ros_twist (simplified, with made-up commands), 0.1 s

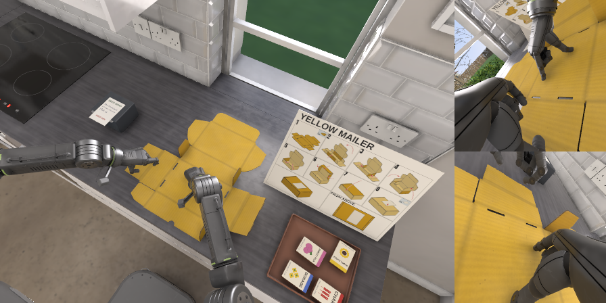R 546 11 8, 1 1 -100, 57 82 1, 63, tips 12 -12 101, 12 91 103, 5 37 63, -8 34 55, -18 33 50. L 507 169 48, 15 -12 -98, -73 66 -19, 32, tips 13 -9 91, 13 -69 91, 5 -37 63, -8 -34 56, -18 -33 50. Base. Camera 290 -220 844, 46 20 -87, 48 -88 5

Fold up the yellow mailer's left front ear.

right_twist: {linear: {x: -0.003, y: 0.001, z: 0.002}, angular: {x: 0.00, y: 0.00, z: 0.00}}
right_gripper: {position: 0.067}
right_thumb: {thumb_x: 0.000, thumb_y: 0.000, thumb_z: 0.000}
right_index: {index_x: 0.000, index_y: 0.000, index_z: 0.000}
right_middle: {middle_x: 0.000, middle_y: 0.000, middle_z: 0.000}
right_ring: {ring_x: 0.000, ring_y: 0.000, ring_z: 0.000}
right_little: {little_x: 0.000, little_y: 0.000, little_z: 0.000}
left_twist: {linear: {x: -0.072, y: 0.014, z: -0.087}, angular: {x: 0.02, y: 0.05, z: 0.00}}
left_gripper: {position: 0.032}
left_thumb: {thumb_x: 0.000, thumb_y: 0.000, thumb_z: 0.000}
left_index: {index_x: 0.000, index_y: 0.000, index_z: 0.000}
left_middle: {middle_x: 0.000, middle_y: 0.000, middle_z: 0.000}
left_ring: {ring_x: 0.000, ring_y: 0.000, ring_z: 0.000}
left_little: {little_x: 0.000, little_y: 0.000, little_z: 0.000}
cmd_vel: {linear: {x: 0.000, y: 0.000}, angular: {z: 0.00}}
